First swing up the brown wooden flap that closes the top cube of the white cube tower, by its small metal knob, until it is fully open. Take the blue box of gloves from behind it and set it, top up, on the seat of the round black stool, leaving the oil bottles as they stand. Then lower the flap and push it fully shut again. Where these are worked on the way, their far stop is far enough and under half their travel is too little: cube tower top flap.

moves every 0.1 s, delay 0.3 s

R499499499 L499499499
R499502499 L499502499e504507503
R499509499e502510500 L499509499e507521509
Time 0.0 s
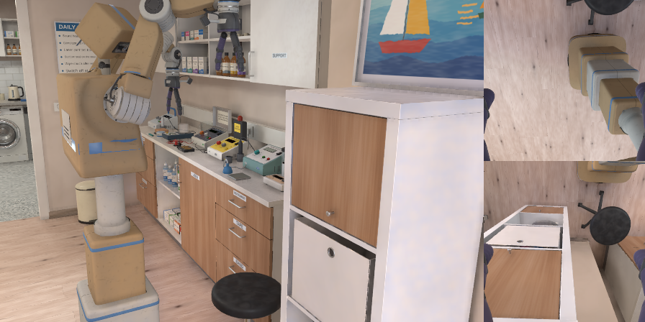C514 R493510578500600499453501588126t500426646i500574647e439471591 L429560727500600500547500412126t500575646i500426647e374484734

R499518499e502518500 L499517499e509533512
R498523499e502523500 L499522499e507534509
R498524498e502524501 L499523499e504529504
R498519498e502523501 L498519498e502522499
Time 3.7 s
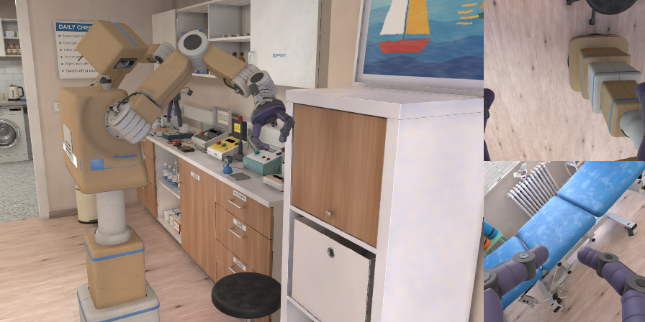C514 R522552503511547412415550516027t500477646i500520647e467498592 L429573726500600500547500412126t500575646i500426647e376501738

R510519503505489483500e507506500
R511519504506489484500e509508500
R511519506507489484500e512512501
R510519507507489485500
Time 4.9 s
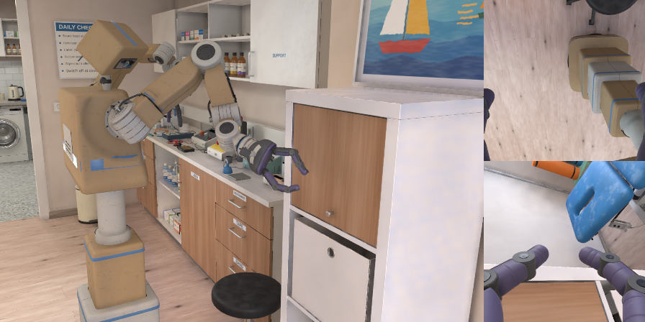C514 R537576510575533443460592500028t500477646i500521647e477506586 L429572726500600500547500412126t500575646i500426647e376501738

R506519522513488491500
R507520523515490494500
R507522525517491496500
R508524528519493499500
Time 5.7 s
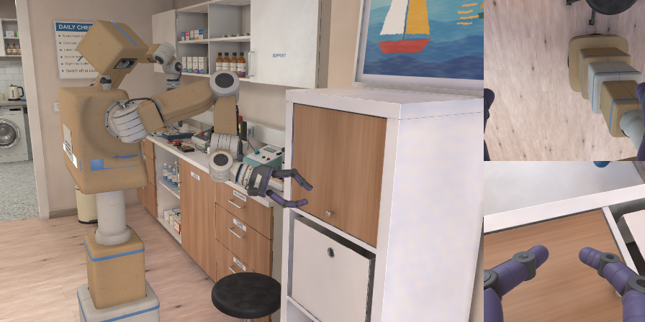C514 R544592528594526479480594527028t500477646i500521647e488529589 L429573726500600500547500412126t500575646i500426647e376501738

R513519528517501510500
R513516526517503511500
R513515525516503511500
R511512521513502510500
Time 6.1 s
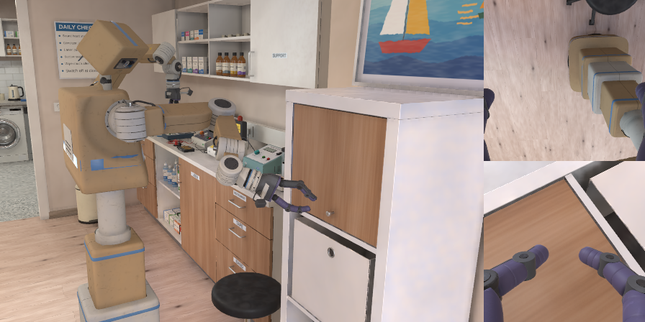C514 R549602540592538490472582549028t500477646i500521647e483551605 L429573727500600500547500412126t500575646i500426647e376501738

R507507514509501507500
R503503507505500504500
hold
hold
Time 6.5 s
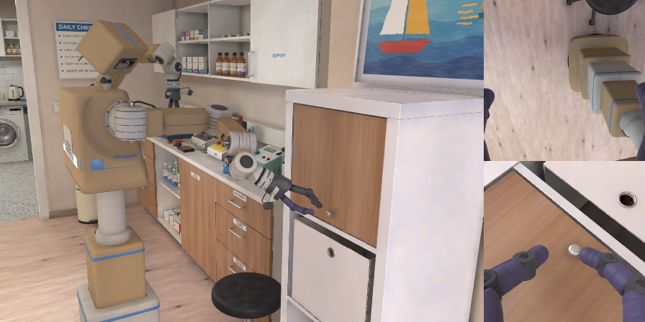C514 R554609551585552496463565567028t500477646i500521647e481553607 L429573727500600500547500412126t500575646i500426647e376501738

hold
hold
hold
R498497498
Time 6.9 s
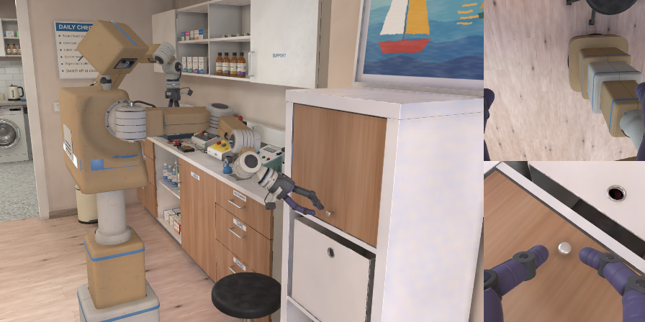C514 R555610553583555498461561570028t500477646i500521647e482552606 L429573727500600500547500412126t500575646i500426647e376501738

hold
R498497498
hold
hold
R502500500t500501500
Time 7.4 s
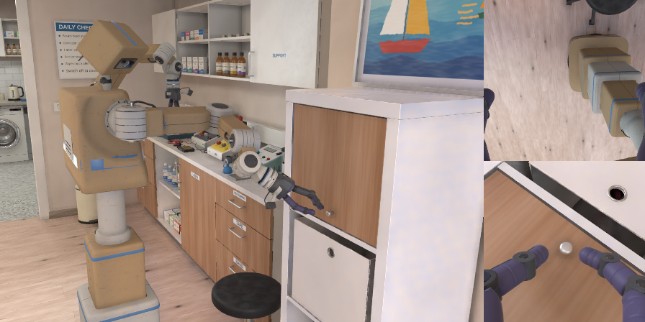C514 R555610552583555498461561569028t500477646i500521647e482552606 L429573727500600500547500412126t500575646i500426647e376501738

R507502502
R512504503
R516505505
R518505505
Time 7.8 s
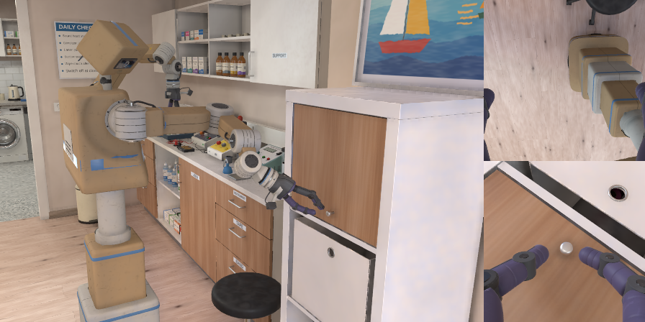C514 R556610552583555498461561569028t500477646i500521647e482552606 L429573727500600500547500412126t500575646i500426647e376501738

R517505505501501500500
R514504504
R510503503
hold
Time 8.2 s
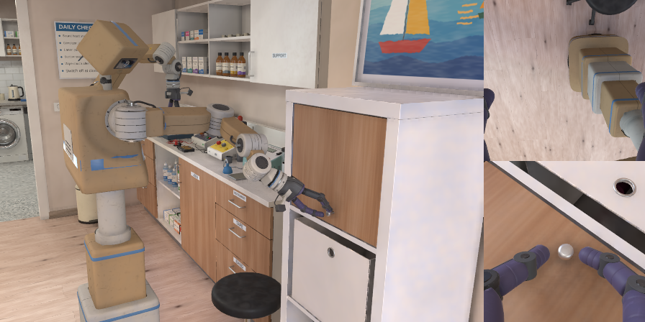C514 R563613555583555498461560569027t500478646i500521647e483552605 L429573727500600500547500412126t500575646i500426647e376501738

hold
R499498500
hold
Ri500501500
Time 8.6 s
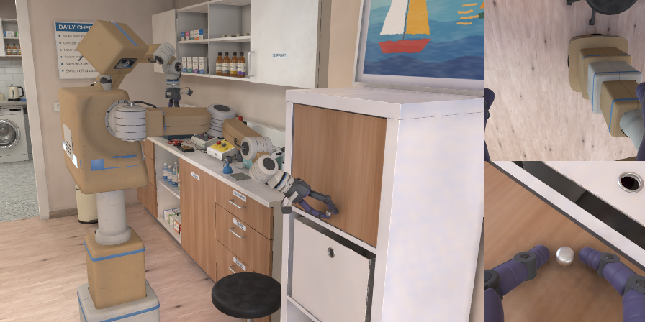C514 R567615556583556498461560570027t500478646i500521647e483553605 L429573726500600500547500412126t500575646i500426647e376501738

hold
R499499500
R499499501
hold
Ri500501500
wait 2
Rt500506500i500495500
hold
R499499500i500495500
Rt500506500i500495500
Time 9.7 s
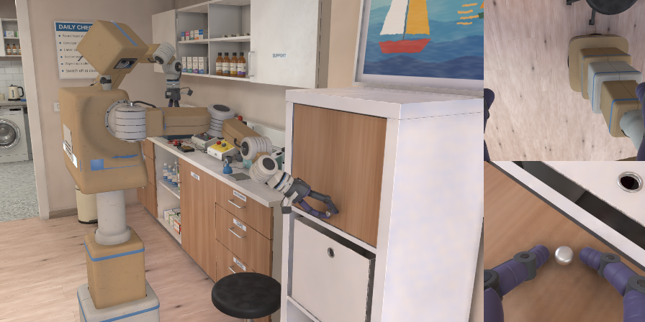C514 R567615556583556498462560570027t500478646i500522647e483553605 L429573726500600500547500412126t500575646i500426647e376501738

Rt500506500i500495500
Rt500506500i500495500
Ri500495500
Rt500501499i500495500
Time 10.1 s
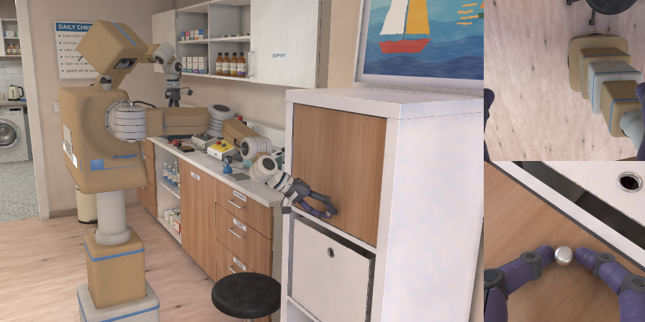C514 R567615556583555498462560570016t500484646i500516647e483553605 L429573726500600500547500412126t500575646i500426647e376501738

Rt500503499i500499500
Rt500509496i500491496
Rt500515494i500484492
Rt500518492i500478489
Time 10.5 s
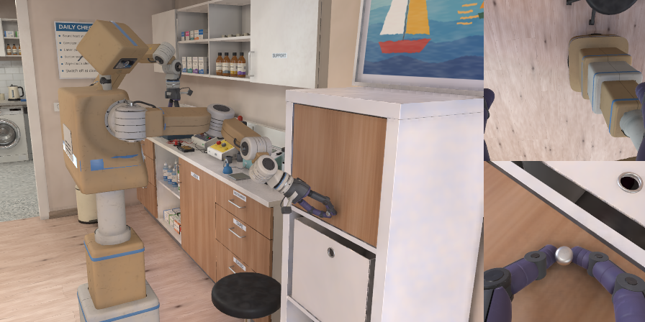C514 R567615556583555498462560570008t500486647i500511647e483553605 L429573726500600500547500412126t500575646i500426647e376501738

Ri500479489
hold
Ri500479489
hold
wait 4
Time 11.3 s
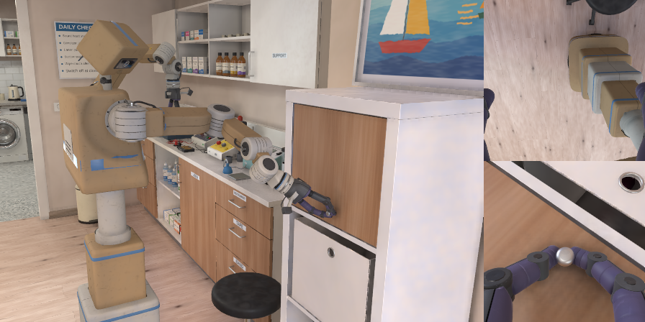C514 R567615556583555498462560570004t500490646i500510646e483553605 L429573726500600500547500412126t500575646i500426647e376501738

R495498499499499501500
R491498496499499504500
R481496491498500508500
R468493484496502512500
R460489479494502516500
R456485477494501518500
R455482477494501520500
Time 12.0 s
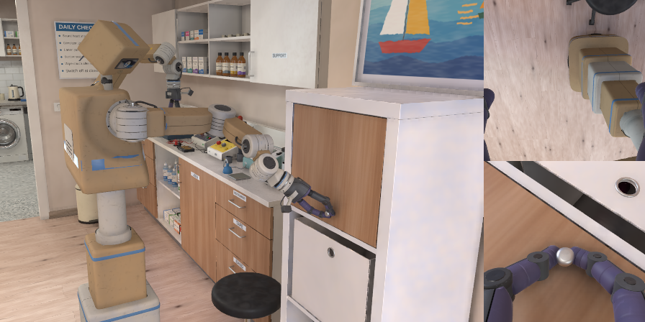C514 R565615554580559497458559569004t500490646i500510646e483552604 L430573727500600500547500412126t500575646i500426647e376501738

R457479478494501520500e504469489
R457475479494501520500e500462492
R458472479494501519500e497458491
R458468480493502520500e493459493
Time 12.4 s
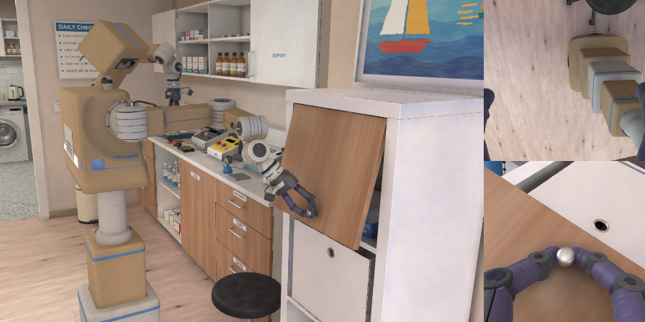C514 R552612547567573491449555566003t500490646i500510646e485546602 L429572726500600500547500412126t500575646i500426647e376501738

R460465480493502520500e490460494
R462461481493502519500e490466494
R463458482493502519500t500514494i500478488e490471494
R466456484492502519500
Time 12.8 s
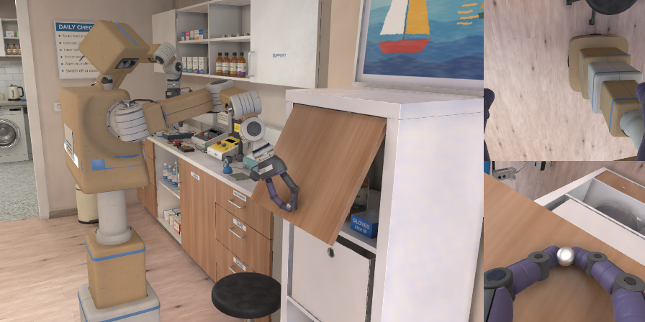C514 R534602537542589481435544562004t500490646i500510647e484530598 L429573726500600500547500412126t500575646i500426647e376501738

R469453485491502520500e491477494
R473452487491502519500e490476493
R476451489491501518500e492480492
R479451491490500517500e494484491
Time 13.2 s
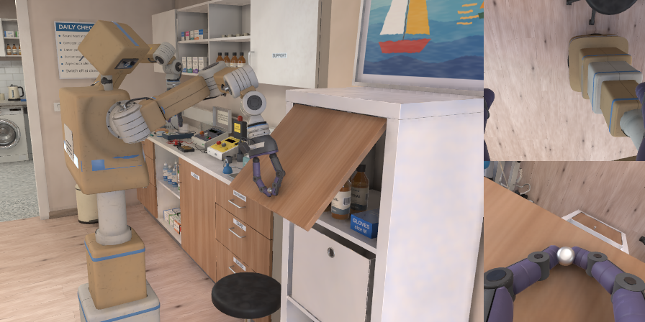C514 R522590531521594473427534560004t500490646i500510647e480518596 L429573726500600500547500412126t500575646i500426647e375501738

R483447494489500517500e493483491
R487448496489499517500e492483489
R490450497488498517500e494485488
R493455499488498516500e495489488
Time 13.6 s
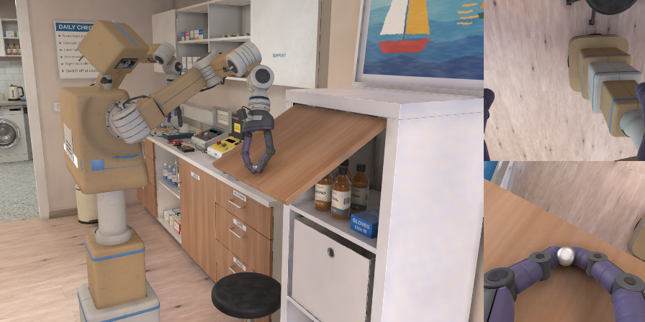C514 R511570525493591459420520557002t500492646i500510647e477511594 L429572726500600500547500412126t500575646i500426647e376501738

R496456500488497516500t500512494i500476487e497490486
R498458501488497516500e498492487
R499459502489496515500e499493488
R500464504490496513500e501496490
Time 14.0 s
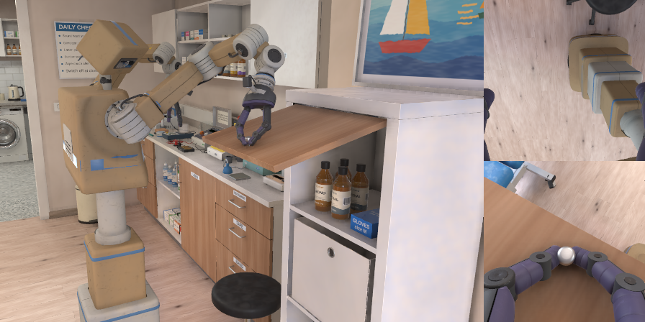C514 R507552523474580445416510553002t500492646i500510647e474505591 L429572726500600500547500412126t500575646i500426647e376501738

R501469504491496511500e503499492
R501474504493497509500e503500493
R501480504495498506500e502499494
R500487503498499504500e502499495
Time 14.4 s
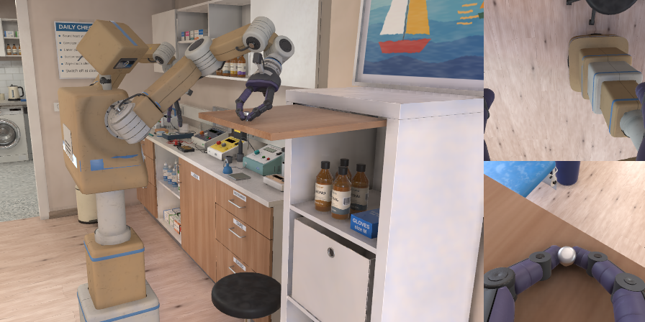C514 R506538522463565434413501549003t500492646i500511647e474502587 L429573726500600500547500412126t500575646i500426647e376501738

Rt500514492i500478488e502500497
R499493504499500500500
hold
hold
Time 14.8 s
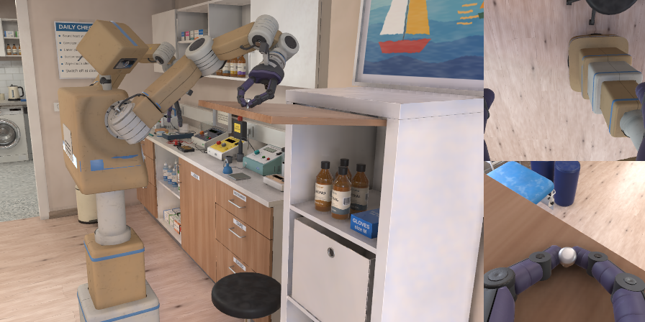C514 R507530523458555427412494546003t500492646i500511647e474502585 L429572726500600500547500412126t500575646i500426647e376501738

R498500502500499499500t500507497i500488495
R497503502501499498500t500501500i500499500
Rt500497500i500503500
R498502502501500499500t500496500i500505500
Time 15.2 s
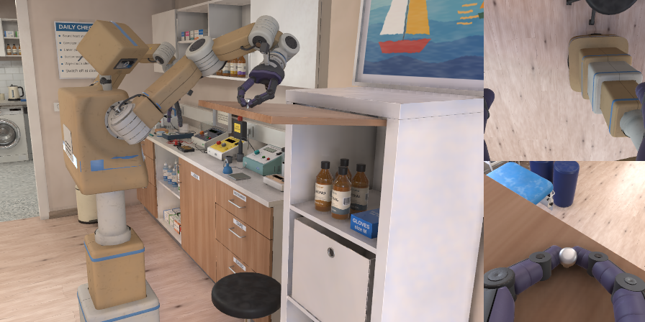C514 R507530523458554427412494547003t500492646i500511647e474502586 L429572726500600500547500412126t500575646i500426647e376501738

R499498502t500490499i500511499
R500492503499499499500t500478499i500524499
R502482505498497499500t500467499i500532499e496493496
R504474507496496498500t500463500i500536500e495492496
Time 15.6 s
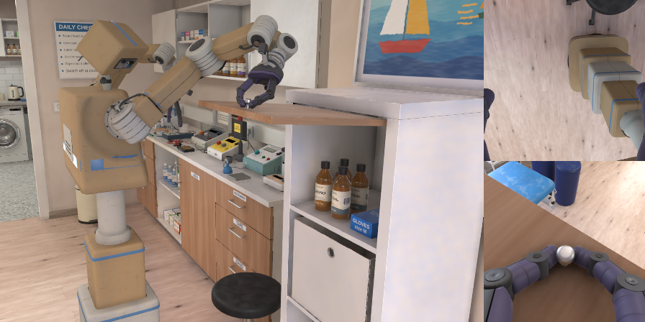C514 R507530523459555427411495546007t500489646i500512647e474503586 L429573727500600500547500412126t500575646i500426647e376501738

R507471508492496495500t500469500i500533500
R511473507488496493500i500521500
R515485504485497491500t500490500
R517496501483498490500
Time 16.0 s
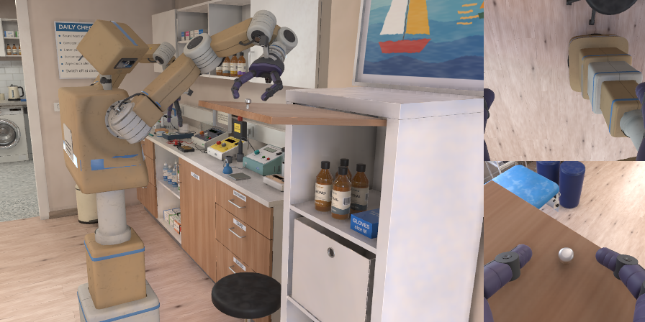C514 R508524525462554425410498544071t500456646i500543647e472500585 L429573726500600500547500412126t500575646i500426647e376501738

R517504498482499490500
R515506497482499490500
R513503498482499491500
R511498499481499493500
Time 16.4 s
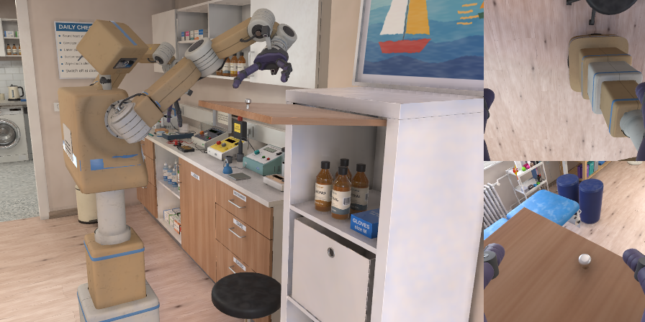C514 R515517527471542414409517538111t500436646i500563647e474505591 L429573727500600500547500412126t500575646i500426647e376501738

R509490502481498494500
R507483505481497495500e507534513
R504476511480497497500e504534515
R500472516479497498500e502536515
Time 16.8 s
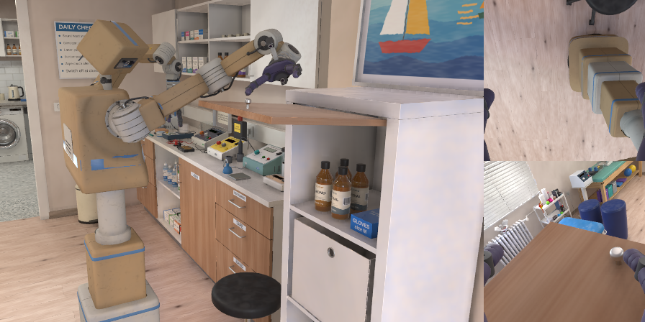C514 R522518526476521405412537530112t500435646i500563647e480519597 L429573727500600500547500412126t500575646i500426647e376501738

R496470522480496499500
R493471527480495500500
R489474532480495500500
R487478536480495501500
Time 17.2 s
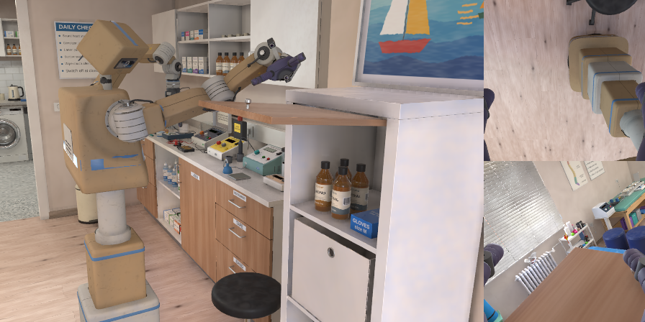C514 R524511530481499402413547517112t500435646i500563647e482533603 L429573727500600500547500412126t500575646i500426647e376501738

R486483540480494501500
R486489541480494502500
R486498543480493503500e493553494
R487506542481493504500
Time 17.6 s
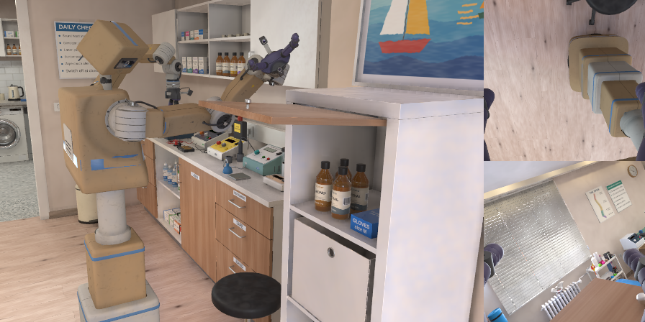C514 R522499542488473405413550497112t500435646i500563647e481551608 L429573727500600500547500412126t500575646i500426647e376501738

R489516543481493504500
R490523542482493504500
R491530541482492503500
R491535539483491503500
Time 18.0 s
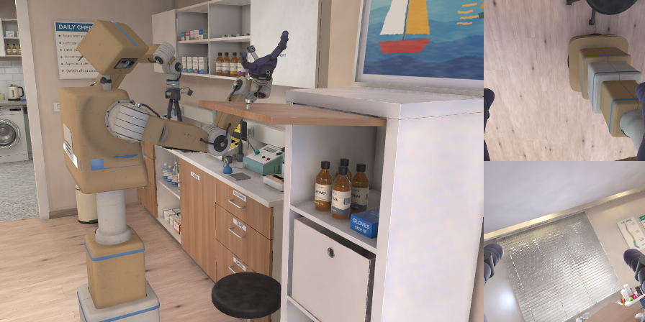C514 R517496563501445416413541472112t500435646i500563647e478573606 L429573727500600500547500412126t500575646i500426647e376501738

R492541537484490503500
R492543533486490504500
R491545531488491504500
R489547531488491504500
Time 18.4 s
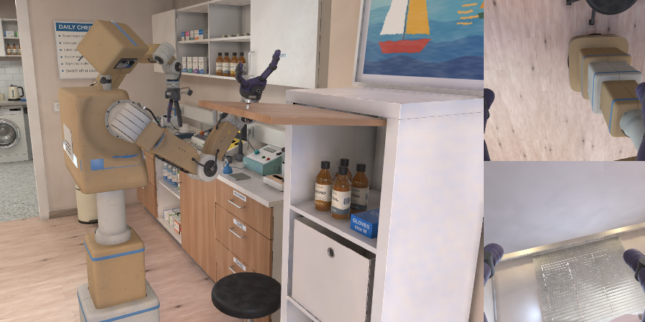C514 R514508581515426434416526453112t500435646i500563647e468594600 L429573727500600500547500412126t500575646i500426647e376501738

R489547530489490504500
R491547526490488504500
R498548516491486506500
R507545503493486508500
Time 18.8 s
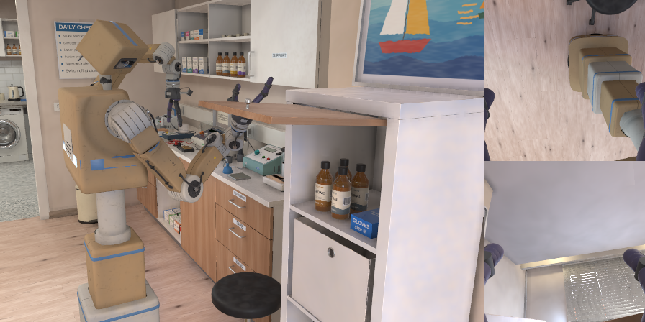C514 R511527596528417451423510437112t500435646i500563647e454609593 L429573727500600500547500412126t500575646i500426647e376501738

R516540490495485510500
R522534481497484511500
R526527474498485512500
R529523470498485514500
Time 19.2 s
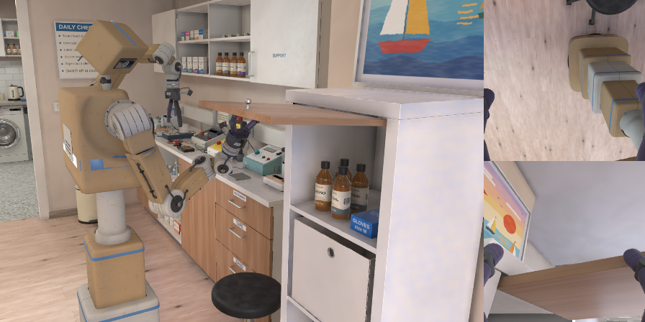C514 R511547604543415469436495424112t500435646i500563647e441617584 L429573727500600500547500412126t500575646i500426647e376501738

R529518468499485514500
R529516467500486515500
R529515468500487515500
R530516469500487516500e505492455
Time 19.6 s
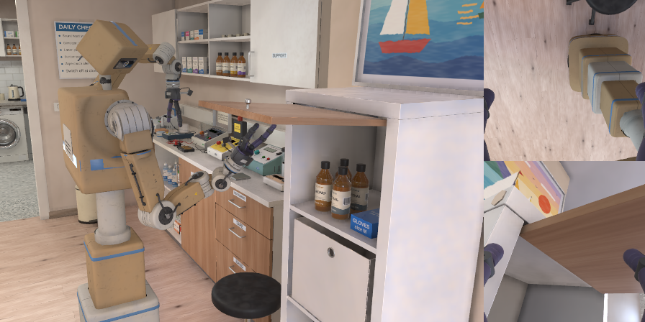C514 R522560595562423484456483412112t500435646i500564647e436621568 L429573727500600500547500412126t500575646i500426647e376501738

R530516470500488516500e507489454
R529517470500489517500
R529519471501489518500
R528520472501490519500
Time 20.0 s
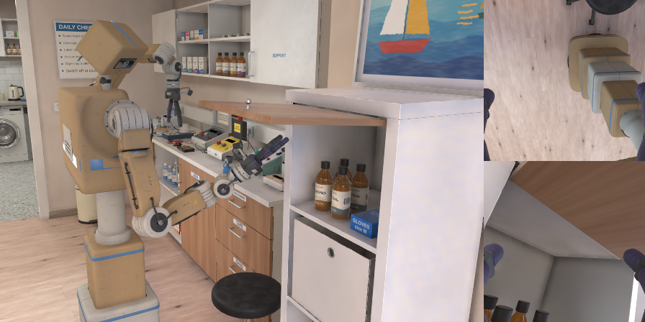C514 R535567583579438498478475406112t500435646i500564647e437620550 L429573727500600500547500412126t500575646i500426647e376501738

R527520472502491519500
R527521471502491519500
R526522471502492519500
R525524471502492519500
